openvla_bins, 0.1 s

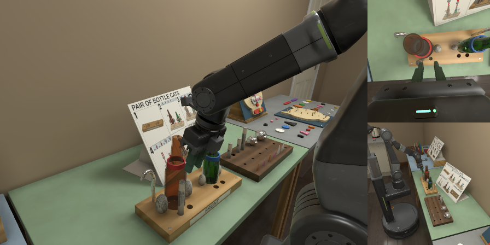R 25 111 593, -25 83 50, 68 -21 70, 27. Base. Camera 483, 5 -94 -35

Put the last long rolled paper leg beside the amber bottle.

140 123 142 128 128 128 62 128 128 128
